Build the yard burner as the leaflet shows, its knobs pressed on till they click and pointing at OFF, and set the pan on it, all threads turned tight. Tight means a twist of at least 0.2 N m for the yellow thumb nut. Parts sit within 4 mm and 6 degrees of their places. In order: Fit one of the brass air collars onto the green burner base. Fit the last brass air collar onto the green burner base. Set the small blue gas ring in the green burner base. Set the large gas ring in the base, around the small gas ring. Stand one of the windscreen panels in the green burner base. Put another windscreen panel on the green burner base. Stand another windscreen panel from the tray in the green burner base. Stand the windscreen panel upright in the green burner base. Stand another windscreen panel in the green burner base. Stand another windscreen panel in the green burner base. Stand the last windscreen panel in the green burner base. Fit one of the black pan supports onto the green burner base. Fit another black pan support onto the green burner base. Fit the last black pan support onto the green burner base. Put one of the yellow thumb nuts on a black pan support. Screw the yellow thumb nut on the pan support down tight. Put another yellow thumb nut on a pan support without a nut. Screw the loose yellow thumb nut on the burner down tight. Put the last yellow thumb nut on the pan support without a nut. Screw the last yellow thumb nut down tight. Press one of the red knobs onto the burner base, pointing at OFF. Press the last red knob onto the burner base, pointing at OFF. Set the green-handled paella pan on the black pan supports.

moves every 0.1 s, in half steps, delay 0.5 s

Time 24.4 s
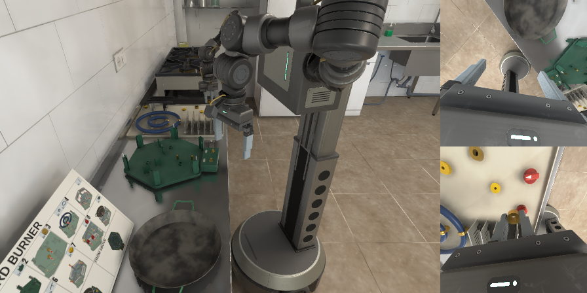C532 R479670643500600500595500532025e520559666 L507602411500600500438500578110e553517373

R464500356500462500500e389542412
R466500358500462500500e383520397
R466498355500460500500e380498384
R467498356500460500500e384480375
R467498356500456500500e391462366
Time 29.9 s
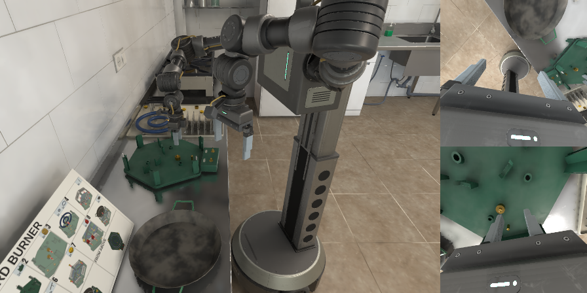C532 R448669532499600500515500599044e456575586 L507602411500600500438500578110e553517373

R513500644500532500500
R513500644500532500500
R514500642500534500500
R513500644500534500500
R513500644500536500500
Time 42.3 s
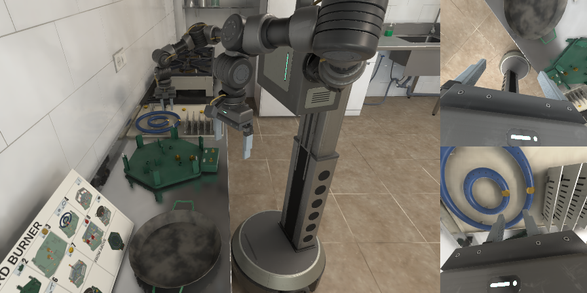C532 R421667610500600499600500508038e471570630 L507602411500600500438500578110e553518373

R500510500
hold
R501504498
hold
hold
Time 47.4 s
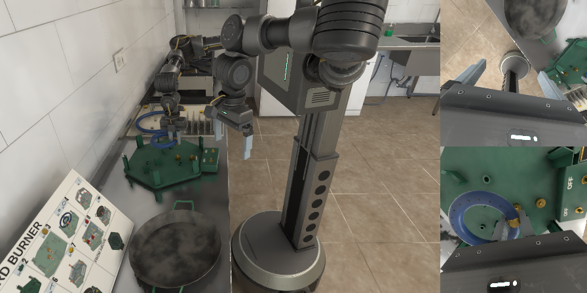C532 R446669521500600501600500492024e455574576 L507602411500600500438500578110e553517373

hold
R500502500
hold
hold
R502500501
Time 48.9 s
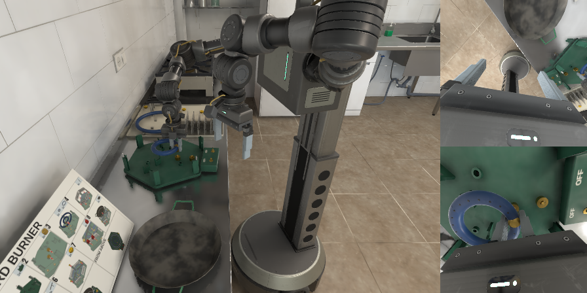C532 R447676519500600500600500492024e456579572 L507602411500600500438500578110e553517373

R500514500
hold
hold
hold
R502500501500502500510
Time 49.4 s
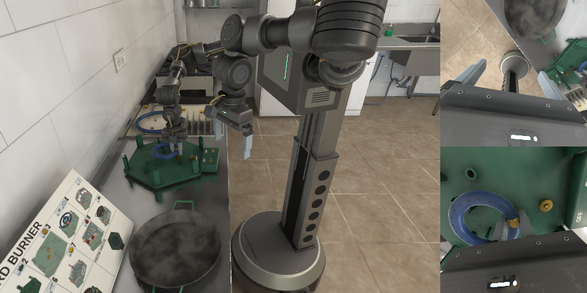C532 R447682519500600499600500491024e457583572 L507602411500600500438500578110e553517373

hold
hold
hold
R500486500
R500464500e493470502
R498434506500498500504
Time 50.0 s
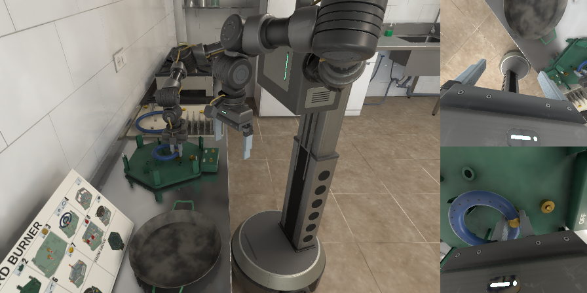C532 R447684519500600499600500491028e457584572 L507602411500600500438500578110e553517373

R498412519
R495408549
R490424591
R486450626501498498500
R484474645e519472629
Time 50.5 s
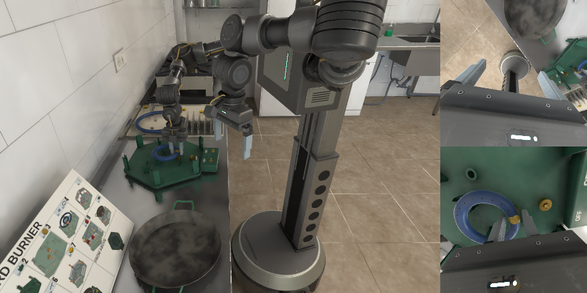C532 R447679519500600499600500491038e457582572 L507602411500600500438500578110e553517373

R484490649500496500500e529478629
R485498647500496500500e537484622
R486500646e545486618
R487500644501498498500
R484500645502496501500
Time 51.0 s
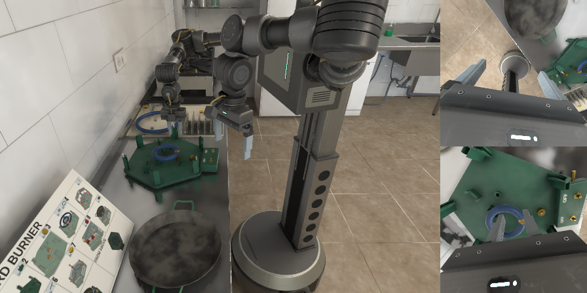C532 R444662538500600499600500492038e456569589 L507602411500600500438500578110e553517373

R484502645502496501500
R484510645502496501500
R486522643501496498500
R488536627501496498500e542506547
R489548603e526512528
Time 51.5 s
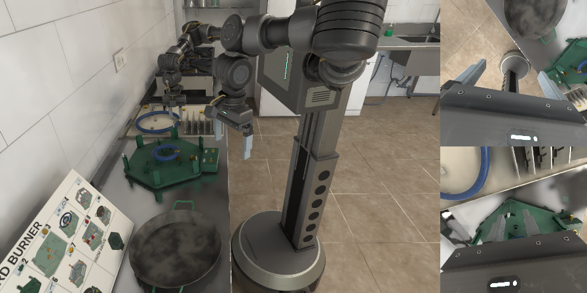C532 R440661574500600499600500495038e465565620 L507602411500600500438500578110e553517373

R492552572502498501500
R494550544
R497540520
R498532509
R499522504
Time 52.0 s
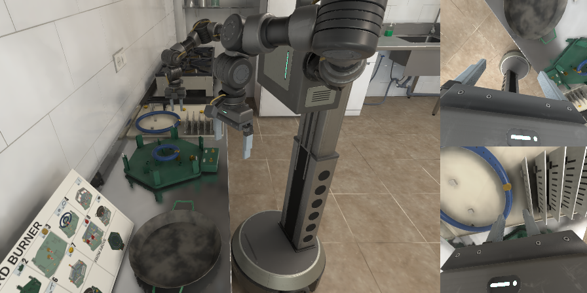C532 R437666607501600499600499498038e477566638 L507602411500600500438500578110e553517373

R499514502
R502510501
R501506498
hold
hold
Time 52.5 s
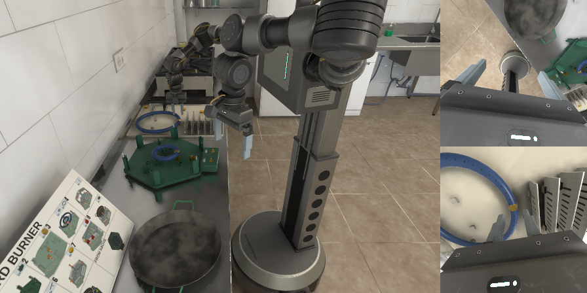C532 R435677615500600500600500499038e479570639 L507602411500600500438500578110e553517373

R500500500
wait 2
R500520500500498500500
R500540500
R502556501500498500500
R499558502
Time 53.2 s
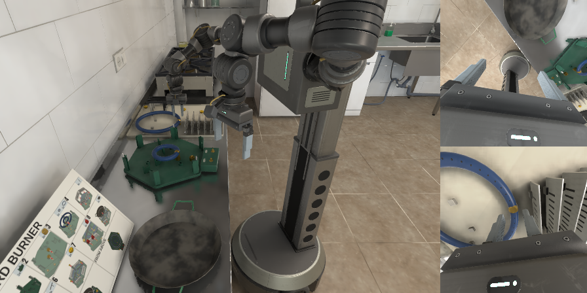C532 R435679616500600500600500499038e478572638 L507602411500600500438500578110e553517373

R499550502
R499536502
R502518501
hold
R500500500
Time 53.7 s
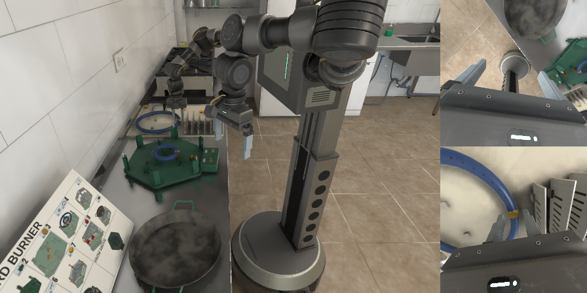C532 R435686616500600500600500500038e477575636 L507602411500600500438500578110e553517373

R500500500500500500462
hold
hold
hold
hold
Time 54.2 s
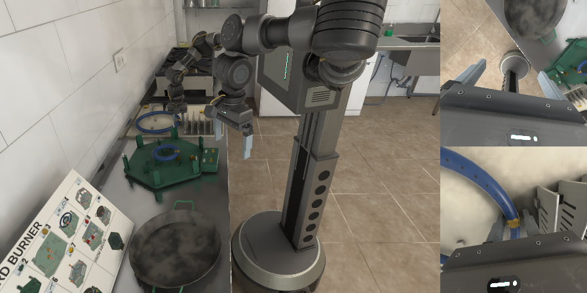C532 R435693616500600500600500500038e476580633 L507602411500600500438500578110e553517373

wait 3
R500476500
R500450500
R499416494e511446529
R502394484e517434533
R513386454e510440526
R521396420500502503500e506450512
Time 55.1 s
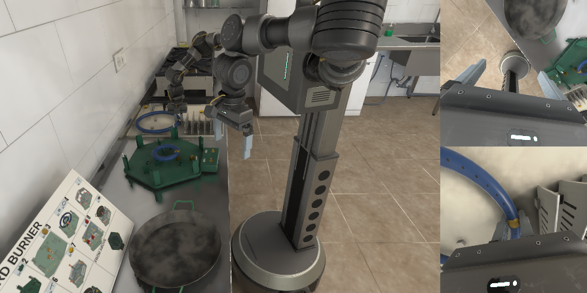C532 R435693616500600500600500500023e476580633 L507602411500600500438500578110e553517373

R531424388e485470486
R535446370499502502500e470482467
R539472361e459492451
R539484361499500502500e452504435
R539490358499500502500e445504417
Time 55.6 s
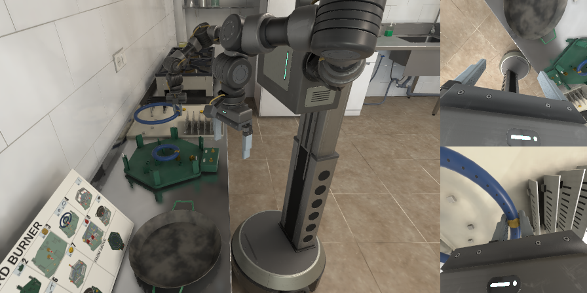C532 R436674613501600500600499499023e478569639 L507602411500600500438500578110e553517373

R540496359499502502500
R542498358
R542498358498502503500
R540498359e457512379
R539502361499500504500e463512371
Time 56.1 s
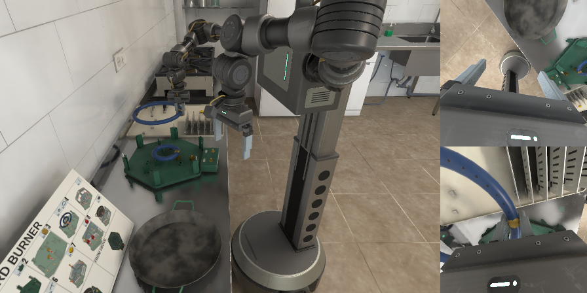C532 R445662583501600500600499497023e471565629 L507602411500600500438500578110e553517373

R537510367499500504500e471508367
R535520376499502504500e481506367
R530530399e492512390
R522538426e501528417
R513540457e505532448
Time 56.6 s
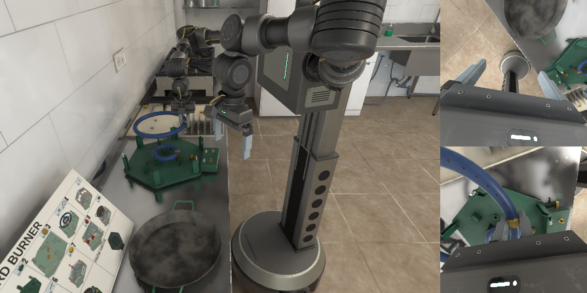C532 R455662549501600500600499494023e459569604 L507602411500600500438500578110e553517373

R506534476e504526468
R502526491e504520485
R501518496e503514490
R500512497
R501508498
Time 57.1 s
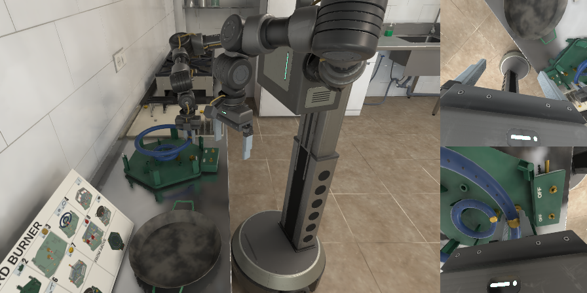C532 R463668521501600500600499494023e455572575 L507602411500600500438500578110e553517373

R500504500
R499502502
R499500502502502504500
hold
hold
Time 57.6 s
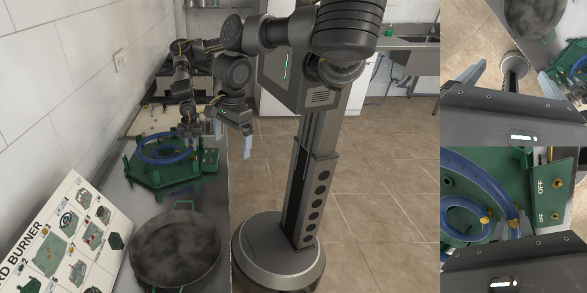C532 R464675518501600499600499494023e456577571 L507602411500600500438500578110e553517373

hold
R497508500498500503500
R497520500495502504500
R498528503
R499528502498502503500
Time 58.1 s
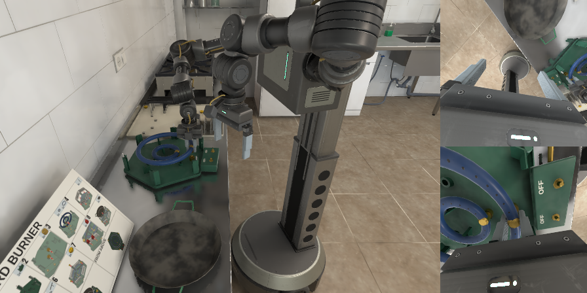C532 R464676518500600500600500493023e456578570 L507602411500600500438500578110e553517373

R500524500
R501518498
hold
R500504500
hold
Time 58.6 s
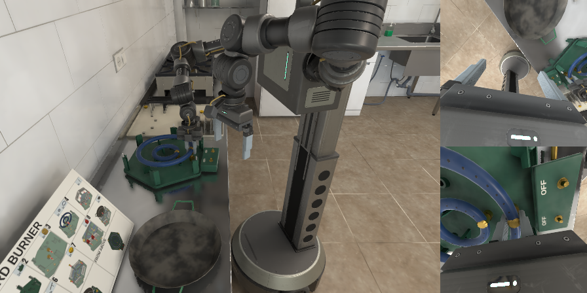C532 R464680518500600498600500492023e457581572 L507602411500600500438500578110e553517373

hold
hold
R500500500500500497511
hold
hold
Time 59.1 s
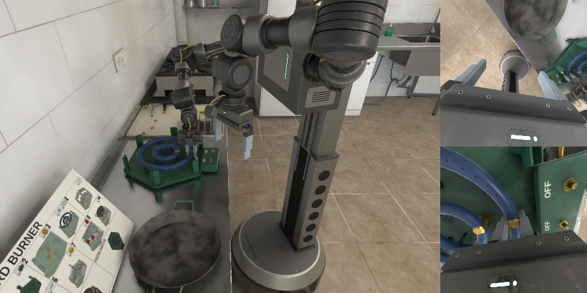C532 R464684518499600498600501492023e457584571 L507602411500600500438500578110e553517373

hold
R502488501
R502466501
R501440506500500500488
R499418514e487440523
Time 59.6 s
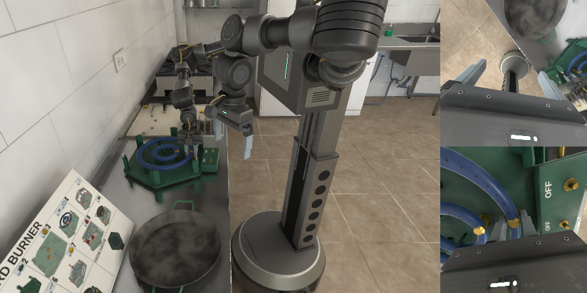C532 R464684518500600498600500492034e457584571 L507602411500600500438500578110e553517373

R493416545e489436550
R487430586e496440588
R486456620500498500500e507458619
R483478636e519472633
R481492642e530482634
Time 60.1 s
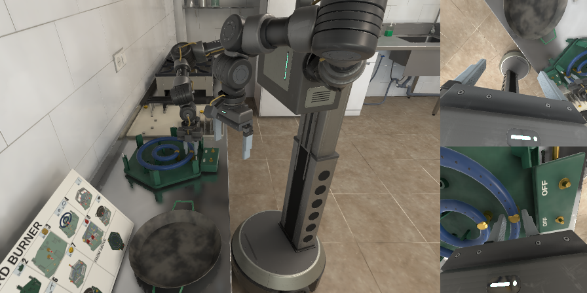C532 R464678518500600498600500492030e456580573 L507602411500600500438500578110e553517373

R481498639501498498500
R482500638
R485500637503498500500
R490500641502498501500
R495500640502496501500
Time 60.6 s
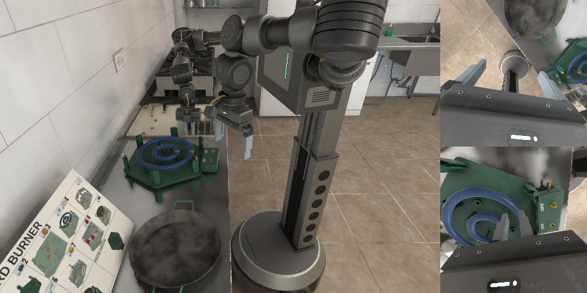C532 R461664539499600497600500493022e456568595 L507602411500600500438500578110e553517373

R508500640e579486604
R523500637
R549500623501498498500
R577500607503496500500
R603500579
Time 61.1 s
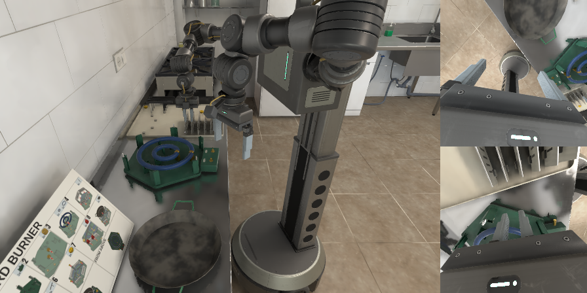C532 R457664573500600498600500494022e468565626 L507602411500600500438500578110e553517373

R621500550502498501500
R618504528500498500500
R602510515
R578518510501498498500
R554522506
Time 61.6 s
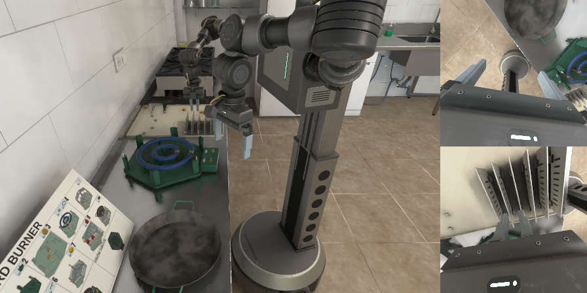C532 R464664604500600499600500497022e490563651 L507602411500600500438500578110e553517373

R534524506
R518522503
R509518502
R506512499
R501508498
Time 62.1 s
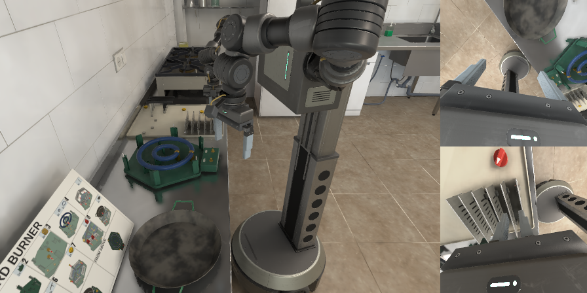C532 R490665613500600499600500499022e509565662 L508602411500600500438500578110e553517373

R500506500
hold
hold
hold
R496520499
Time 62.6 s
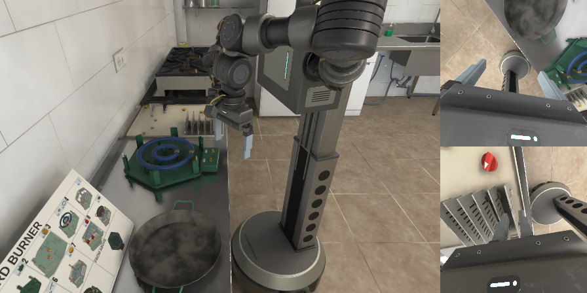C532 R495670613500600500600500499022e510566662 L507602411500600500438500578110e553517373

R490540500
R490556500500498500500
R494558501
R500550500
R502536501
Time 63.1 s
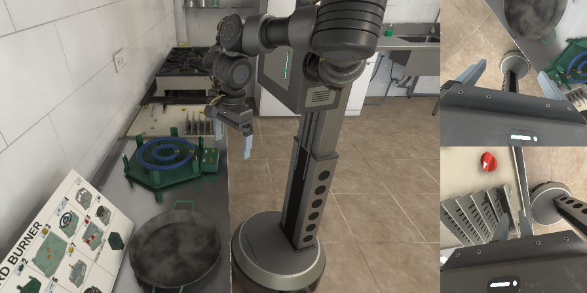C532 R495671613500600500600500499022e509566662 L507602411500600500438500578110e553517373

R502518501e500514497
hold
R500500500
R498500499502500501478
hold
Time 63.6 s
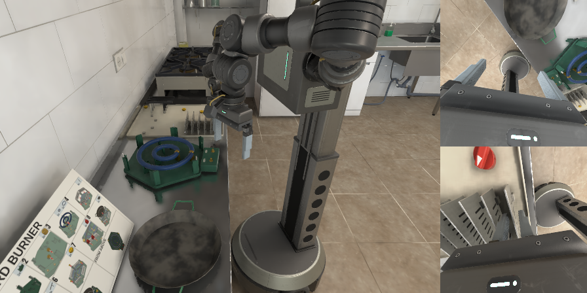C532 R493684613500600500600500500022e503571659 L507602411500600500438500578110e553517373

R501500498500500500500
hold
hold
hold
hold
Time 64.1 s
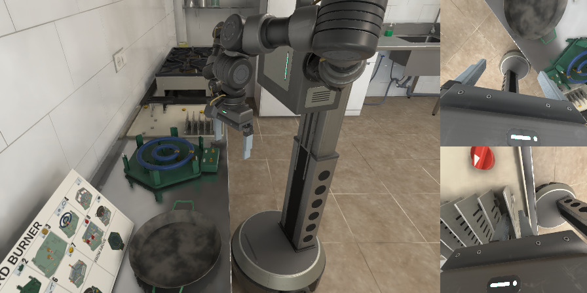C532 R493685613500600500600500500021e503573658 L507602411500600500438500578110e553517373

hold
R500478500
R500452500
R500420500
R497406498
R476406492
R451420482
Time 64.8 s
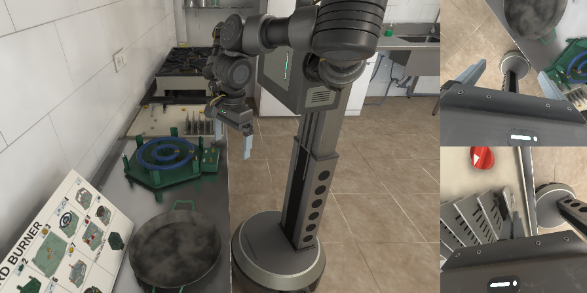C532 R494685613500600500600500500003e503573658 L507602411500600500438500578110e553517373

R414446471
R385470459500502500500
R372486447500504500500e400500440
R379490434e397496431
R402490411e394496415
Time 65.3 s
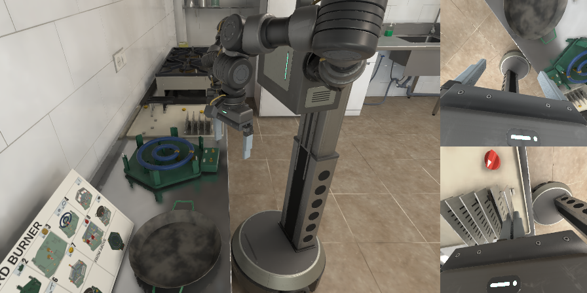C532 R492668613499600500600501500003e509566662 L508602411500600500438500578110e553517373

R433490387500502500500
R466492370499504502500
R492492363e413504393
R515494360500504500500e416492382
R526492361500504500500e423486375
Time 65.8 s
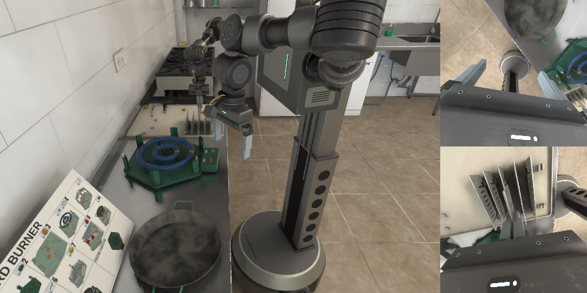C532 R467660602500600500600500498003e491565651 L507602411500600500438500578110e553517373

R537494364e431480366
R541494368500504500500e443482365
R544494375500504500500e455494365
R544494385e469502373
R537498403498502499500e481506394
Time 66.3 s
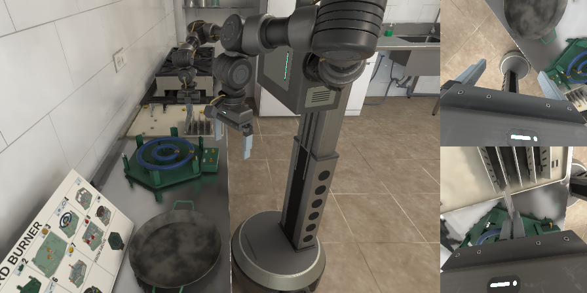C532 R459658572500600500600500496003e468565626 L507602411500600500438500578110e553517373

R529496424e489500416
R522498446e494492435
R515498461e496478446
R510498475e498482463
R506498482e498490476
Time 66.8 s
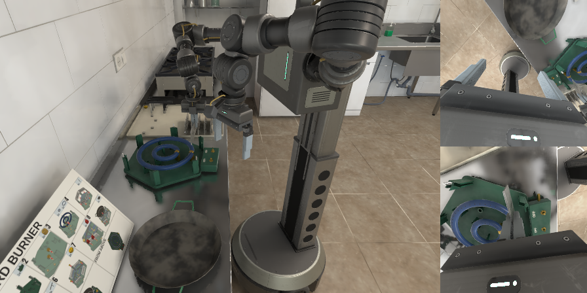C532 R469657540499600501600501492003e456563593 L507602411500600500438500578110e553517373

R504498488e500500487
R502500491e497498490
R502500494e499502492
hold
R501498498
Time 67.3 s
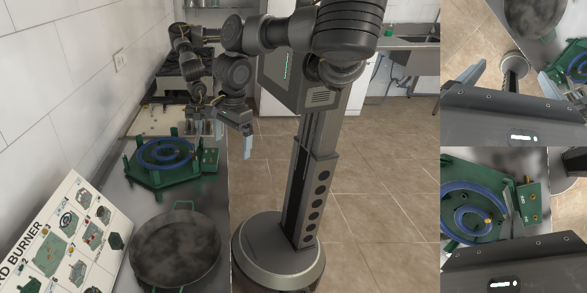C532 R474657527500600500600500492003e454560577 L507602411500600500438500578110e553517373

hold
hold
hold
hold
R500502500
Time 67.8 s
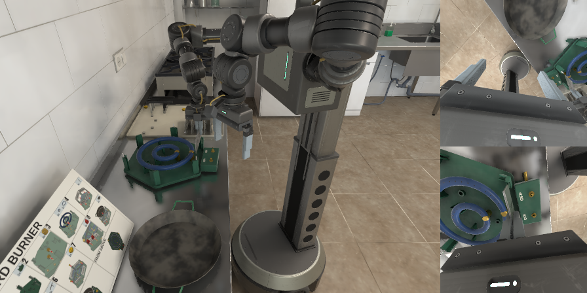C532 R475657525500600500600500492003e454560574 L507602411500600500438500578110e553517373

R503506500
R503510500
R502510501
R499510502
R500510500
R500512500
R500512500
R502512501
